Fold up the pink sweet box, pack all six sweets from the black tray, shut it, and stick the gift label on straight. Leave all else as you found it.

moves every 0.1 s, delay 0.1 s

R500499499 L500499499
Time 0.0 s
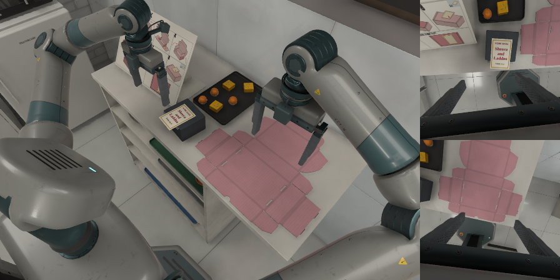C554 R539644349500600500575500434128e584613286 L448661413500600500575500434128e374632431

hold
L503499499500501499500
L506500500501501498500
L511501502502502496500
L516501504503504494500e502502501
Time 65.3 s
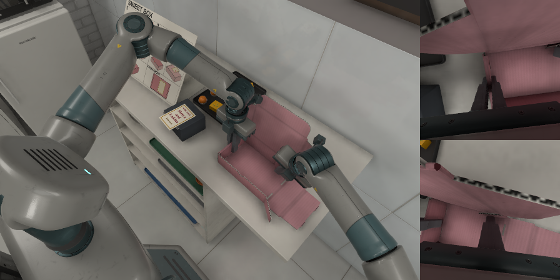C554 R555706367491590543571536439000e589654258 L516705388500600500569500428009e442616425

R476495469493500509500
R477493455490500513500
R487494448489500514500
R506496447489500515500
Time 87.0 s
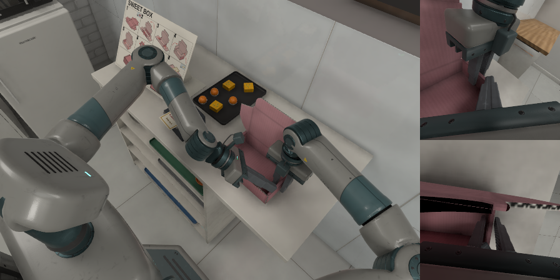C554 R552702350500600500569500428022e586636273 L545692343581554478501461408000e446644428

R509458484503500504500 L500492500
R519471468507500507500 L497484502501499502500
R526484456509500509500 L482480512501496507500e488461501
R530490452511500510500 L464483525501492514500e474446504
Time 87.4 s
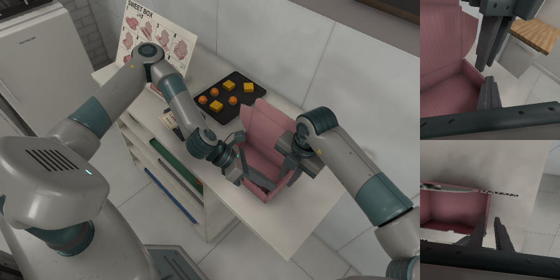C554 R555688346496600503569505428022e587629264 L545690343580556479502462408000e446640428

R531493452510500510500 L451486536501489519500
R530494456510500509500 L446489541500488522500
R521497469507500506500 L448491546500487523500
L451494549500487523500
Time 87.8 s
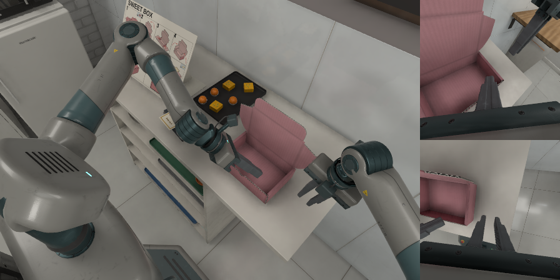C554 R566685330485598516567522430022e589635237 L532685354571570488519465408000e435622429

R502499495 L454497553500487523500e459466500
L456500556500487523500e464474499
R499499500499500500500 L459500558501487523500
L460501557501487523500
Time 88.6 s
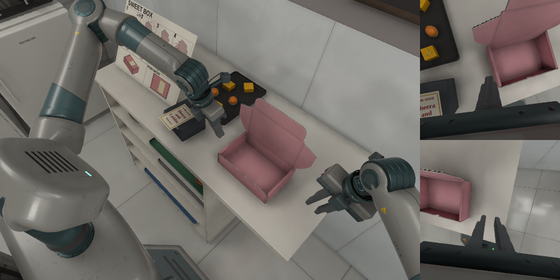C554 R569685326482597519567526430022e589637231 L503684391527596503559486420000e412607430

L472501538501492516500
L485500520
L494500507
hold
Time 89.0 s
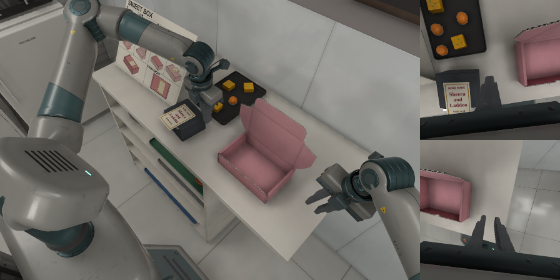C554 R569685326482597519567526430022e589637231 L494685405508600505569499427000e409606430

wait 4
R499499499
hold
hold
R499500499 L509503517501500500540
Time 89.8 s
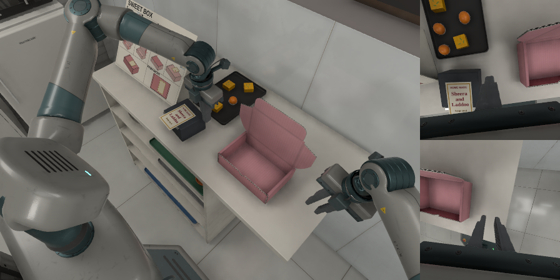C554 R569685326482597519567526430022e589637231 L493685406507600506569500427000e409606430

L519507534501500499540e511508502
L527510547501499499538
L529511551501499498500
L530510552502500498500
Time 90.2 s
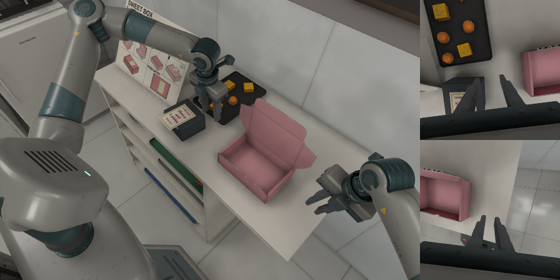C554 R569685326482597519567526430022e589637230 L499687414507600506569500428050e412608431

L530510552503500498500
L530510552503500498500e525514500
L530510551503500498500e526515499
L530510552503500497500e528515498
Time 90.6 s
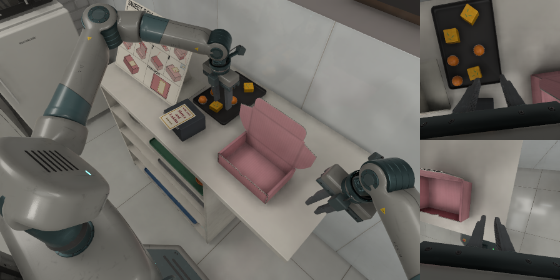C554 R569685326482597519567526430022e589637230 L509690432508599508569500428050e419614432

L528510549e529515497
L519507535e522512498
L510503518
hold
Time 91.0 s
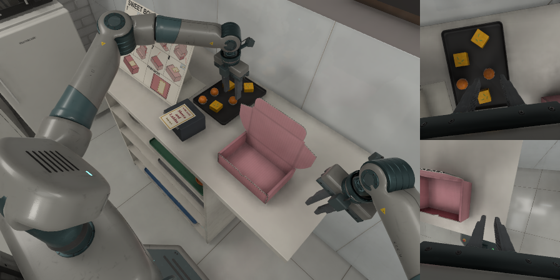C554 R569685326482597519567526430022e589637230 L519694448510599509569500428050e427618431

hold
hold
hold
L499509499500500500506
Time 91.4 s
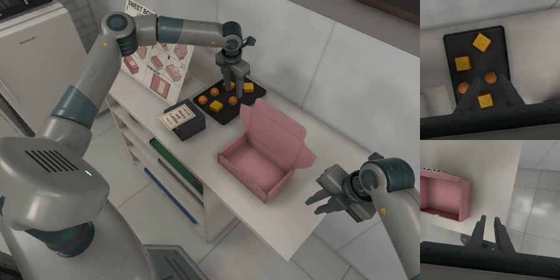C554 R569685326482597519567526430022e589637230 L519694450511599510569500428050e428619431

L499519499
L498528499
L498529499
L499525499
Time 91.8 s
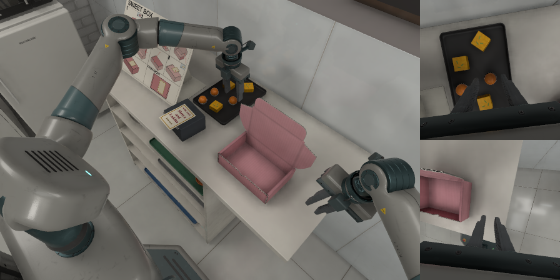C554 R569685326482597519567526430022e589637230 L519700450510599510569500428056e428621431

L499519499
L499511499
L499504499
hold
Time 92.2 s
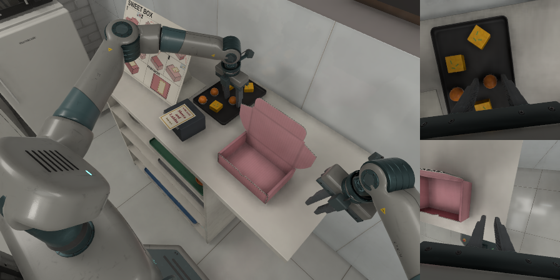C554 R569685326482597519567526430022e589637230 L519707450510599510569500428056e429625432

hold
L499499499500500500497
hold
L499499500501500500497
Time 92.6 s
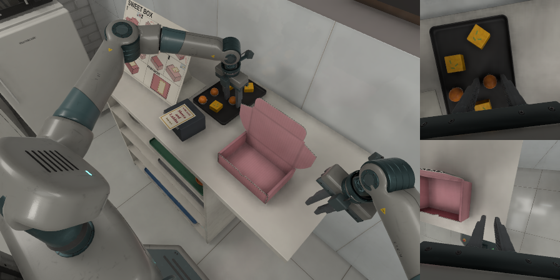C554 R569685326482597519567526430022e589637230 L519707450511599510569500428053e429625432

hold
L499499500500500499497
hold
L499499499500500500497
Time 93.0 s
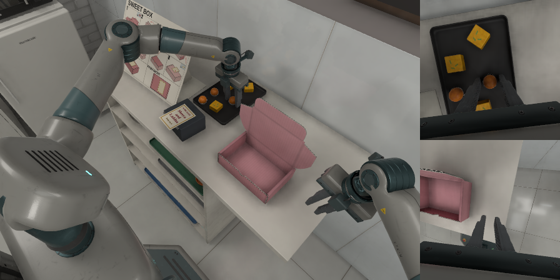C554 R569685326482597519567526430022e589637230 L519707450511599511569500428047e428625432

hold
L499499499500500500497
L499499500
L499499500500500500497
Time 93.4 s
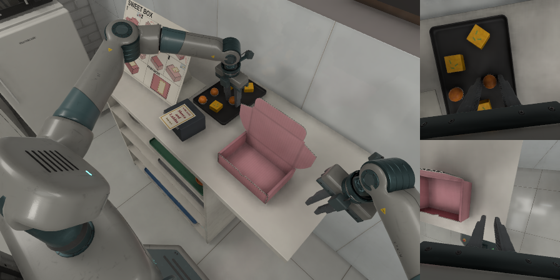C554 R569685326482597519567526430022e589637230 L519707450511599511569500428041e429625432

hold
L499499500500500500497
hold
L499499499500500500497
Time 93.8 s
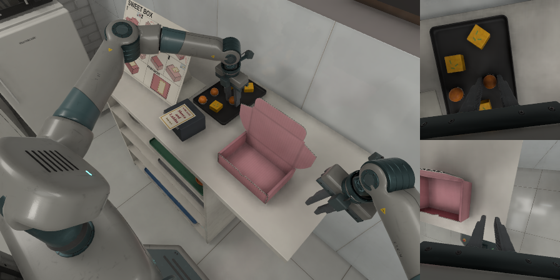C554 R569685326482597519567526430022e589637230 L519707450511599511569500428036e429625432

hold
L499499499
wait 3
L499498500
L499493500
L499485499
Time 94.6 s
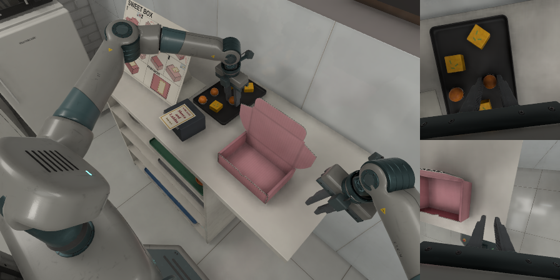C554 R569685326482597519567526430022e589637230 L519707450510599511569500428036e429625432

L498467494
L496453485e495473494
L491456466
L487469448
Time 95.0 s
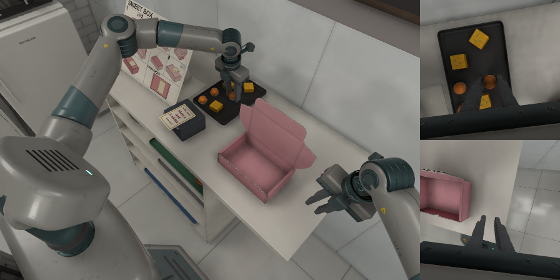C554 R569685326482597519567526430022e589637230 L519696447511599511569500428036e427620431

L484483435
L484490431
L483493429e497484495
L485494429e504483493
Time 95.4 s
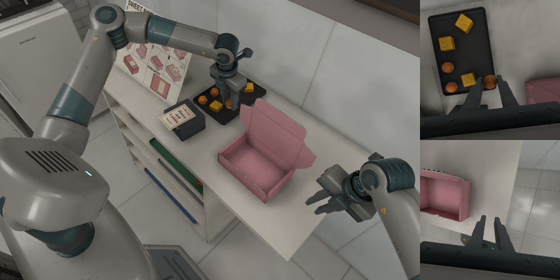C554 R569685326482597519567526430022e589637230 L514690426511599511569501428036e423612430

L495495429e517484489
L509496431499500500500e532486485
L527498437e548490480
L540499443e558495476
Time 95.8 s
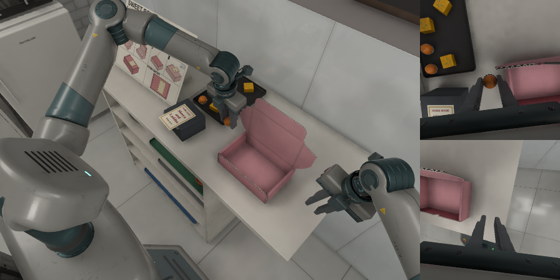C554 R569685326482597519567526430022e589637230 L514689402511599512569501428036e427606427

L548500447e562498472
L551500448e563500468
L551500448e561501464
L551500448e559504462
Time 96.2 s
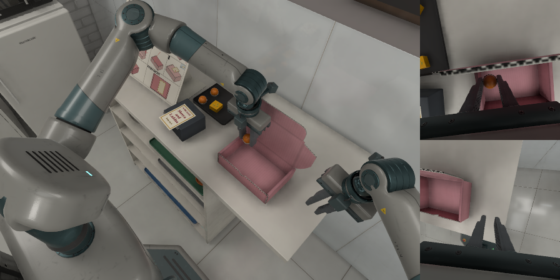C554 R569685326482597519567526430022e589637230 L530689384510599511569501428036e447604417

L551500450e557506459
L548500453
L534499466
hold
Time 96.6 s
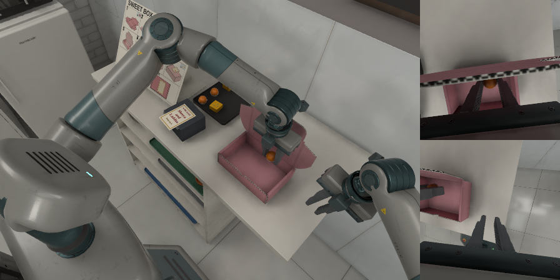C554 R569685326482597519567526430022e589637230 L548689367510599511569501428036e467605403

hold
L499499500
hold
hold
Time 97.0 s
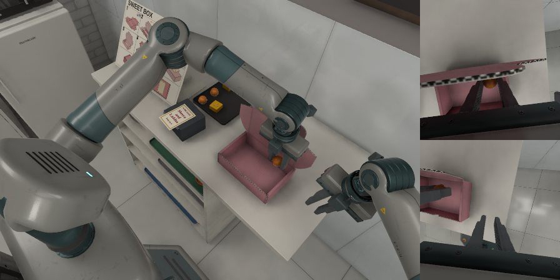C554 R569685326482597519567526430022e589637231 L550689365511599511569500428036e471605400

L499516499
L498532500
L498543500
L499541501
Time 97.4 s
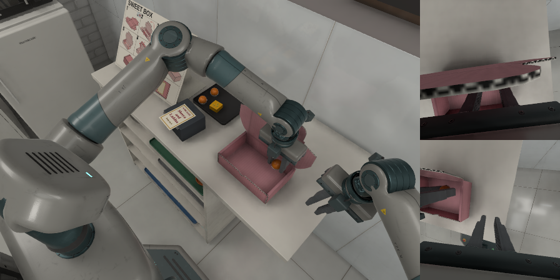C554 R569685326482597519567526430022e589637230 L550696364511599511569500428036e472608400

L498533500
L498523499e506513500
L498512499
hold
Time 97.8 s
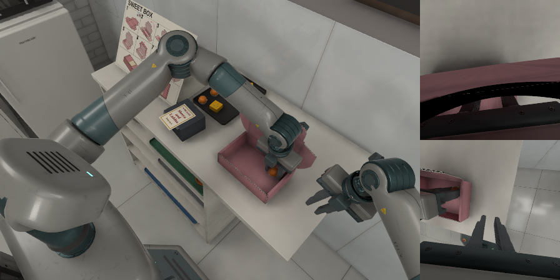C554 R569685326482597519567526430022e589637230 L550707364511599511569500428036e474615401

hold
hold
hold
L499499500500500500510
hold
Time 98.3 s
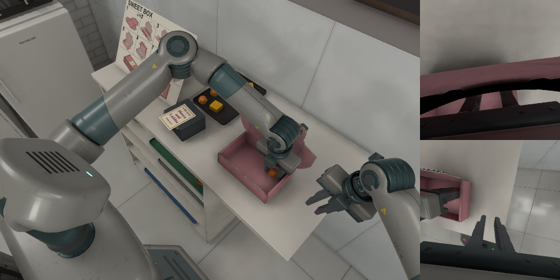C554 R569685326482597519567526430022e589637230 L550708364511599511569500428038e474615401

hold
hold
L499496500
L499490500
L499475501
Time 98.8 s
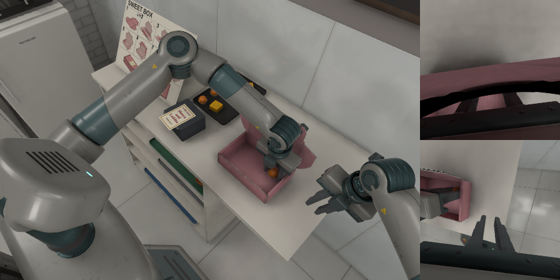C554 R569685326482597519567526430022e589637230 L550708364511599511569500428046e474615401

L498456501
L491448508
L477455520e472475514
L463470534e461482526
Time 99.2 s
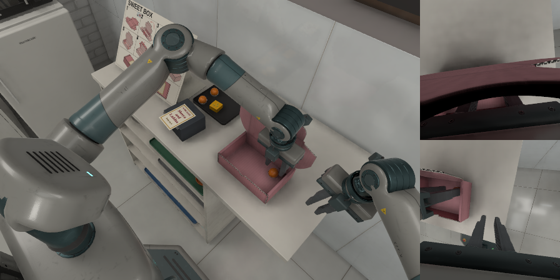C554 R569685326482597519567526430022e589637230 L550696365511599511569500428046e472609401

L453485544e451489535
L449494548
L447498549
L447499548
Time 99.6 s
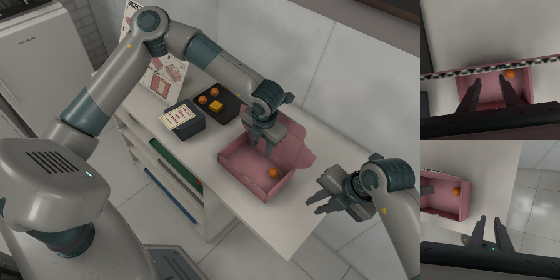C554 R569685326482597519567526430022e589637230 L536689378512599511569500428046e456604412

L447499548e442504531
L448500550e442505527
L451500552500499501500e442507524
L458503556500498501500e448512521
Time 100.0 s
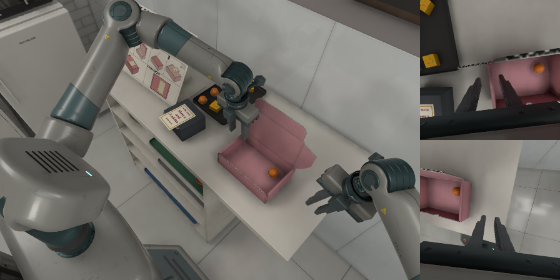C554 R569685326482597519567526430022e589637230 L519688395512599511569500428046e435605423

L469506562500496501500e458515517
L479508566500494500500e468517514
L484509568501493500500e475518512
L485509569501493500500e480518510
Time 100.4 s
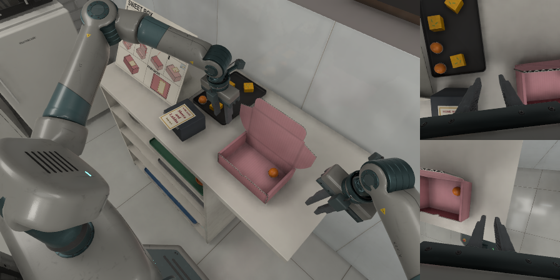C554 R569685326482597519567526430022e589637230 L507690416511599510572500430046e419609430

L485510569501493500500e484517508
L487508557
L492505535501497500500
hold
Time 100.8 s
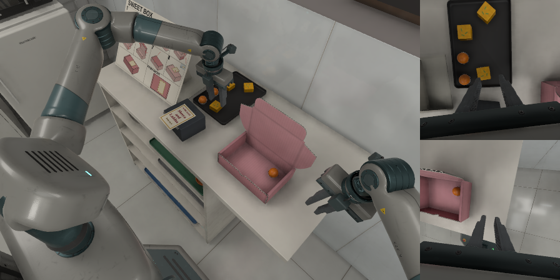C554 R569685326482597519567526430022e589637230 L503694439510599511577500436046e412615433

hold
hold
hold
hold
